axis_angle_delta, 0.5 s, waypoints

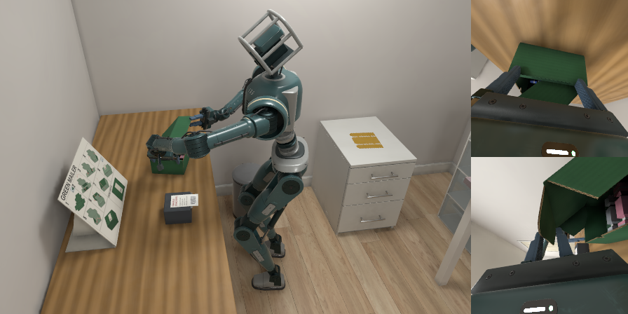R 429 -70 194, 65 74 16, 22 1 -98, 26. L 519 137 90, 1 -56 -83, 100 0 2, 109. Base. Camera 13 1567 1119, 10 -82 -56, -99 -11 -1

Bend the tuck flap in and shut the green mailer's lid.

right position: -2.3 -2.4 2.2; rotation: -0.01 0.97 0.24 30.2; gripper: 4.8
left position: -0.2 0.1 -0.9; rotation: 0.76 0.65 -0.03 1.2; gripper: 11.0
base: 0.0 0.0 0.0
